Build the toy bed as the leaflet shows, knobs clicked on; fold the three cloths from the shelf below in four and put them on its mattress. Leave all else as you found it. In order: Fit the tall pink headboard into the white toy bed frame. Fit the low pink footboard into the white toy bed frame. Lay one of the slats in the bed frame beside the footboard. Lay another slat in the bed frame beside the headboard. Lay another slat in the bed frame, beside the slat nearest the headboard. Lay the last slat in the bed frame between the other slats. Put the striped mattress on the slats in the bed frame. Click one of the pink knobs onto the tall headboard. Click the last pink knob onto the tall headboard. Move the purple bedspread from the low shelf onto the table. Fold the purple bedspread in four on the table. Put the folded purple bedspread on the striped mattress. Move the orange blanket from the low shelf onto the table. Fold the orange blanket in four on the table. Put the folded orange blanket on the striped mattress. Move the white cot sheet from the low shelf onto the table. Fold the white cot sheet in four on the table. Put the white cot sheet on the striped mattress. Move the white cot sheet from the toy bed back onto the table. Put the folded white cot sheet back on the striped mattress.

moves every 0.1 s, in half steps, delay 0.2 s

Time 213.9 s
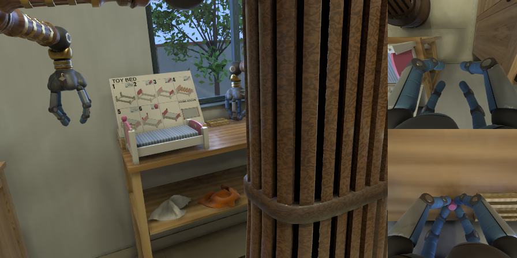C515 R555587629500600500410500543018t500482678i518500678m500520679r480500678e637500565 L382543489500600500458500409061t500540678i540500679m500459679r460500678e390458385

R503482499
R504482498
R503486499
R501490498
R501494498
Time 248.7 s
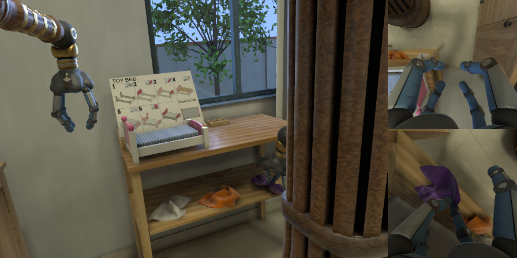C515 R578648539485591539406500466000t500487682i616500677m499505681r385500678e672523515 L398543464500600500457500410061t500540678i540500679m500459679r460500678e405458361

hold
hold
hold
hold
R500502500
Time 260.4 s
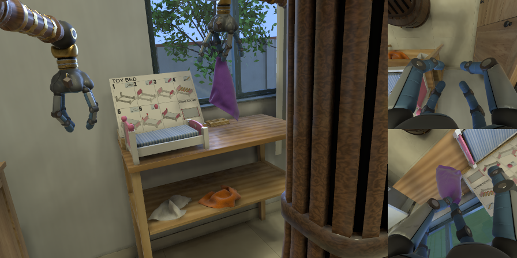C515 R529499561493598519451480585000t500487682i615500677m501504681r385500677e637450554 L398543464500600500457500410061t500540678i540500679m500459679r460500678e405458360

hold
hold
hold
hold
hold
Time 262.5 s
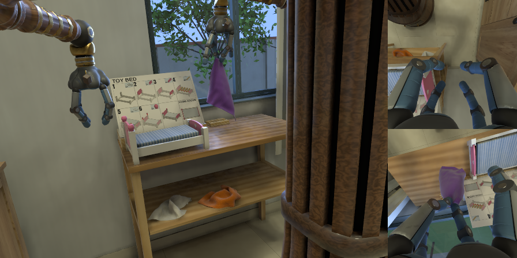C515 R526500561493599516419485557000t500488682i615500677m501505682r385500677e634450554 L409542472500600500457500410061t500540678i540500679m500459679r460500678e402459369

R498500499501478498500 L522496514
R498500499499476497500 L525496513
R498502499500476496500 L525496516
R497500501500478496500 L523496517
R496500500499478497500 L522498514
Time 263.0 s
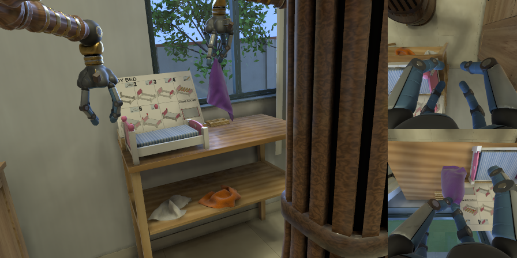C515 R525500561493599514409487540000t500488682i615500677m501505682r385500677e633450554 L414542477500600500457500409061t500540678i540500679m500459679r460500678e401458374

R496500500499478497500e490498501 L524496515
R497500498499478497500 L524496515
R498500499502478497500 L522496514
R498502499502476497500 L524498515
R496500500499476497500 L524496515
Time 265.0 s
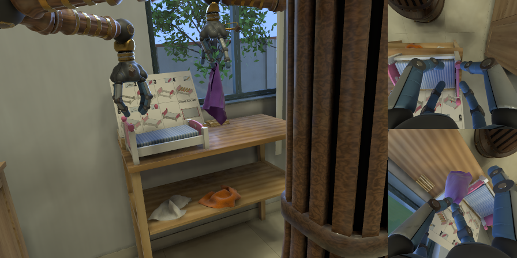C515 R521506563497600508410501457000t500488682i615500677m502505682r385500677e627451554 L437540495500600500457500410061t500540678i540500679m500459679r460500678e398460399

R547546516498502499500 L524498515500508500500
R548546514498504499500i501500500 L522498514500508500500
R546544513 L524498515500508500500
R548544514498502499500r499500499 L524498515500508500500e503498533
R550546515498504499500 L525500513500508500500e502496530
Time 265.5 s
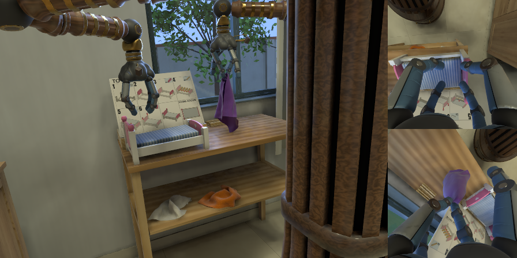C515 R532519567499600504409500458000t500487682i614500677m502505681r385500678e638459553 L443540499500600500453500412061t500540678i540500679m500459679r460500678e399461406

R547544516 L525500513502508501500
R547544516500504500500 L522500514502510501500
R548544514e535520489 L522500514500510500500
R548546514498502499500 L525500513500508500500
R547544516498504499500 L525500513500508500500
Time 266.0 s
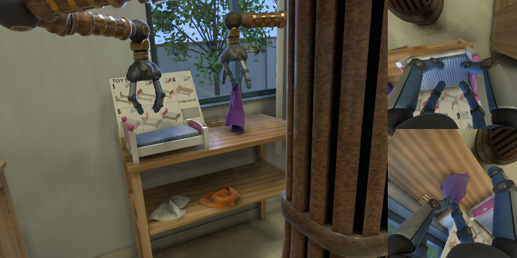C515 R545532572499600502408500461000t500487682i615500677m502505681r385500677e649467551 L449541503500600500446500416061t500540678i540500679m500459679r460500678e399460413

R547544516 L522500514500508500500
R548544514500502500500 L522500514500508500500
R548544514497504501500 L524498515500508500500
R548544514e529520485 L524498515500508500500
R547544516500502500500e526516486 L522500514500508500500
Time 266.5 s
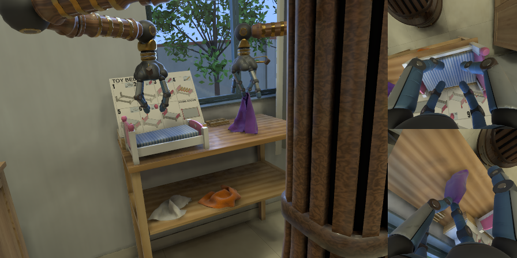C515 R559546577500600501407500464000t500487682i615500677m502505681r385500677e660473547 L455541508500600500438500421061t500540678i540500679m500459679r460500678e401461420

R549544517 L523502512501508498500
R550542515500502500500 L523500512501508498500
R550540515 L522500514502508501500
R550538515 L522500514502508501500
R551538516 L523500512500508500500e510498533
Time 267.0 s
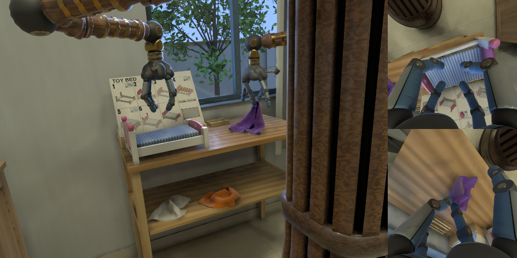C515 R571557581500600500406500466000t500487682i615500677m502505681r385500677e669479541 L461542512500600500433500426061t500540678i540500679m500459679r460500678e402462427

R550538518 L522500514500508500500e510496533
R549540517 L522500514500508500500
R550538515e519512486 L522500514500508500500
R551538516e519510486 L520500513500508500500
R551536516t500518490m498480489e516512486 L521500511500508500500
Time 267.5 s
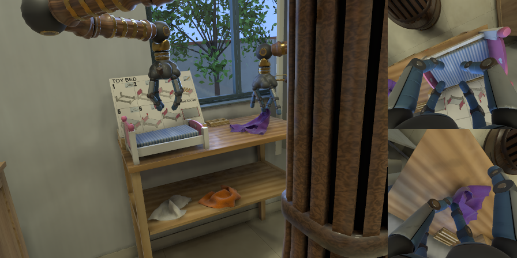C515 R586570586499600499406499466000t500487682i615500677m502505681r385500677e676484536 L467542517500600500427500432061t500540678i540500679m500459679r460500678e405462434

R550538515m498482490 L521500511500508500500
R544534514 L519500512501508498500
R536526511 L515500510503506499500
R526518507 L510500506502504501500
R517512504 L508498503
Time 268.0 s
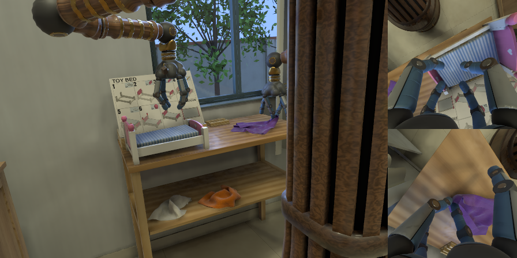C515 R599581591499600499406499466000t500487682i615500677m502505681r385500677e682487531 L473542521500600499422500438061t500540678i540500679m500459679r460500678e407462441

R509506501 L503498499500502500500
hold
hold
hold
hold
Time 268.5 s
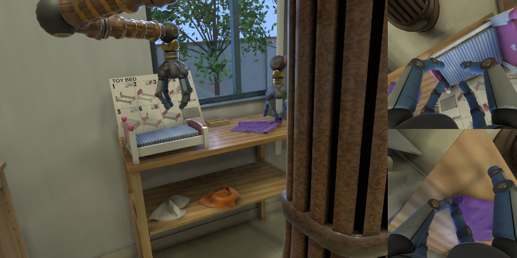C515 R603584593499600500406499466000t500487682i615500677m502505681r385500677e684489529 L475543522500600500420500440061t500540678i540500679m500459679r460500678e408462443

hold
R499498497
R498498496
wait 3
Lt500504502i505500502m500497501r495500502
Lt500520506i522500505m500481505r474500506
Lt500542506i571500499m500456505r441500503
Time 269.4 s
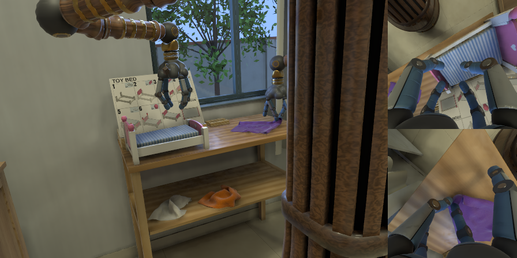C515 R603584592500600500406500466000t500487682i615500677m502505681r385500677e684489529 L475543522500600500420500440061t500540678i540500679m500459679r460500678e408463443

Lt500555499i582500488m500443499r414500485
Lt500546494i567500480m500451494
Lt500526494m500472494r456500477
Li516500489r478500484
Lt500504499i513500490
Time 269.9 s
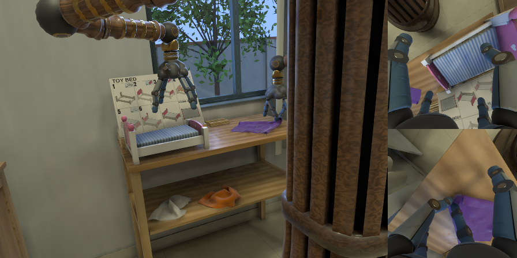C515 R603584592500600500406500466000t500487682i615500677m502505681r385500677e684489529 L475543522500600500420500440178t500599682i624500673m500402682r376500673e408463443

hold
hold
L506500502t500490500m500505499
L514500504500502500500t500487500m500511499
L522502510500506500500t500488500m500511500
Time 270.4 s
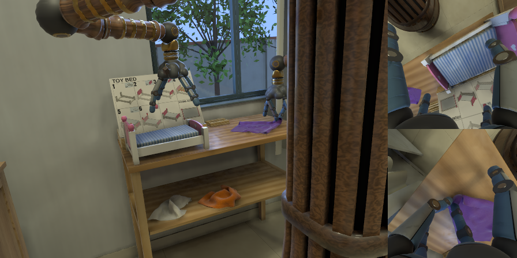C515 R603584592500600500406500466000t500487682i615500677m502505681r385500677e684489529 L475543522500600500420500440195t500610679i646500658m500391679r354500657e408462443

L532502513500508500500t500493500m500512500
L541502517500508500500t500495500m500512500e519498541
L545502519500508500500t500495500m500512500
L548502521500510500500t500494500m500512500
L548502521501510498500t500493500m500512500
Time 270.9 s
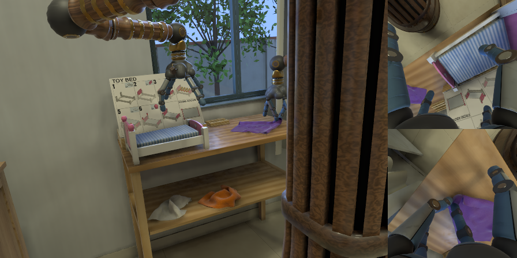C515 R603584592500600500406500466000t500487682i615500677m502505681r385500677e684489529 L483543526500600500417499445163t500593679i646500658m500411679r354500657e411463450

L548504521503510499500t500492500m500512500
L548504521502510501500t500492500m500512500
L548502521500510500500t500492500m500512500e534502548
L548502521501508498500t500492500m500512500e533498545
L548504521501508498500t500492500m500512500e532506539
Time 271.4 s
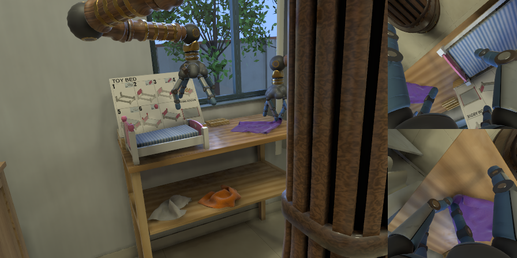C515 R603584592500600500406500466000t500487682i615500677m502505681r385500677e684489529 L497545533499600499412499453132t500581679i646500658m500429679r354500657e419465462

R498496499 L549504520501510498500t500492500m500512500e537508543
L546504520502510501500t500490500m500512500
L545506522502510501500t500488500m500512500
L545506522501510498500t500488500m500512500
L545508522501508498500t500488500m500512500
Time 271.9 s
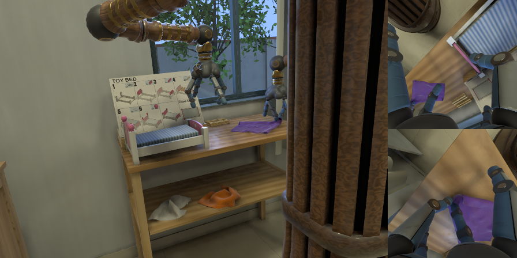C515 R603584592500600500406499466000t500487682i615500677m502505681r385500677e684489530 L509546539499600500408499460103t500569679i646500658m500446679r354500657e428465474

L543510525t500487500m500512500
L543512525t500487500m500513500e543504537
R499498497 L542514524t500487500m500512500e542504534
L540514526t500487500m500506500
L540516526t500487500m500504500
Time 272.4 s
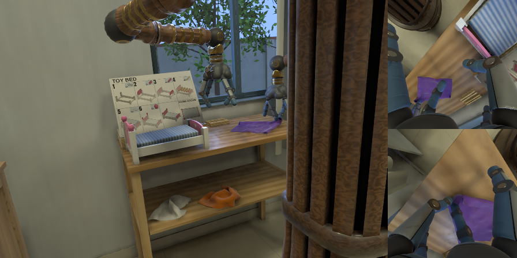C515 R603584592500600500406500466000t500487682i615500677m502505681r385500677e684489530 L523549547500600499406499466060t500546679i646500658m500466679r354500657e439467484

L540516526t500494499m500502499
L540518526t500497498i498500501m500508497r502500502
L540518526t500497500i500500499m500501500r499500500
L540518526t500499500i501500499m500502499r500500501
L539516528t500494498i497500503m500507497r504500504e549508527
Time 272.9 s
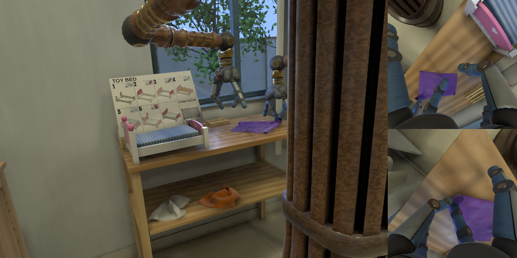C515 R603584592500600500406500466000t500487682i615500677m502505681r385500677e683489530 L534555555500600499406500466038t500532678i644500659m500475678r355500658e451471492

L539516528t500499501i501500500m500498501r501500500e549508524
L539516528t500499500m500499500r499500499e551510523
L540518526t500496499i496500503m500504498r500500499e553512522
L539518525503502499500t500499500i500500499m500497501r495500496e551510521
L534516522i502500498
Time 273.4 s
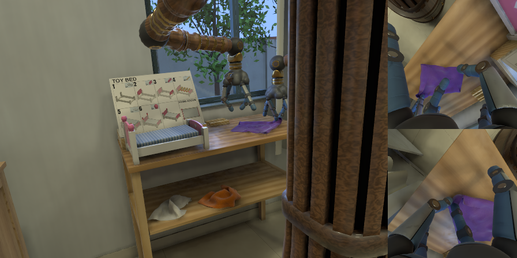C515 R603584592500600500406500466000t500487682i615500677m502505681r385500677e683489530 L545559563500600499406499465034t500529678i646500658m500475678r358500661e464473498

L527512517r495500496
L520506513r496500496
L513504509r498500498
L507502504
hold
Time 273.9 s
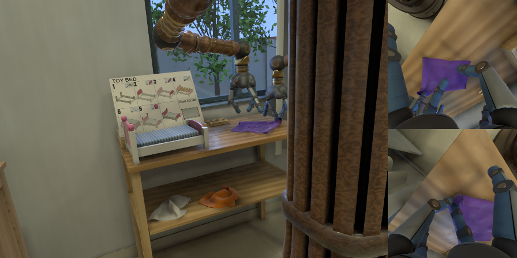C515 R603584592500600500406499466000t500487682i615500677m502505681r385500677e683489530 L554564569500600500406500466035t500528678i647500657m500473679r355500658e475475502

hold
L498498496500500500500
L500498496t500498500m500502500
R499498497499500502500 L505498496t500496500m500504500
R499498497500500504500 L508500495m500505500
R501498498497500508500 L510504495m500501500
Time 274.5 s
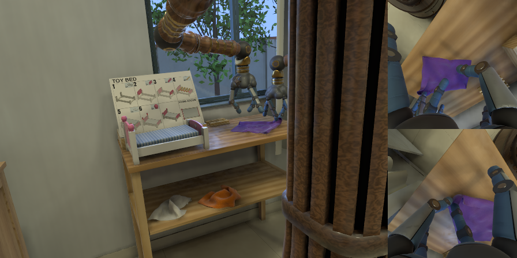C515 R603584592499600500406499466000t500487682i615500677m502505681r385500677e683489530 L555564570500600500406500466033t500526678i647500657m500474679r354500657e476476503

R501498498496500510500 L516504494t500497499i498500502m500505498r502500502
R501498498496500514500 L521506492t500499500i499500501m500502500r501500500
R499498497495500516500 L527508491t500498499i499500501m500504498r501500501
R501498498495500516500e506512490 L528508489t500494497i495500504m500509495r505500504
R501498498495500516500 L527506491t500500501i500500499m500501500r499500499
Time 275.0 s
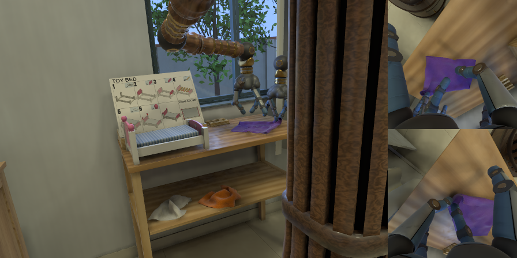C515 R603584592490599496406489466000t500487682i615500677m502505681r385500677e686491527 L559566569500600500406500466024t500522678i646500658m500479678r355500659e479477503

R501496498496500514500 L521506492t500498499i498500502m500504499r502500502
R499498497497500512500 L519506493t500495497i494500505m500508496r508500506
R501498498496500510500 L513504494t500502501i502500498m500495502r498500498
R501498498498500506500 L509502494t500504503m500492504e514498504
hold
